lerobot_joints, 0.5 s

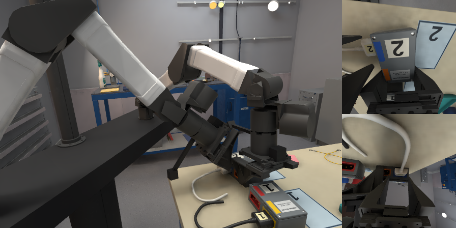R joints 47 40 101 -11 90 0, 436 101 43, 53 56 -64, -73 68 0, 50. L joints 24 65 46 64 88 -19, 512 106 13, 7 -8 -99, 68 73 -1, 60. Camera 525 -376 336, -43 86 -29, 90 43 -5
{"right_j1.pos": 46.8, "right_j2.pos": 39.5, "right_j3.pos": 101.0, "right_j4.pos": -11.0, "right_j5.pos": 90.0, "right_j6.pos": 0.1, "right_grip.pos": 67, "left_j1.pos": 24.1, "left_j2.pos": 65.0, "left_j3.pos": 45.8, "left_j4.pos": 63.5, "left_j5.pos": 87.6, "left_j6.pos": -18.8, "left_grip.pos": 80}

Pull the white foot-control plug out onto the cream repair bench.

{"right_j1.pos": 47.0, "right_j2.pos": 42.6, "right_j3.pos": 99.3, "right_j4.pos": -11.5, "right_j5.pos": 89.4, "right_j6.pos": 0.1, "right_grip.pos": 28, "left_j1.pos": 24.1, "left_j2.pos": 65.0, "left_j3.pos": 45.8, "left_j4.pos": 63.5, "left_j5.pos": 87.6, "left_j6.pos": -18.7, "left_grip.pos": 66}
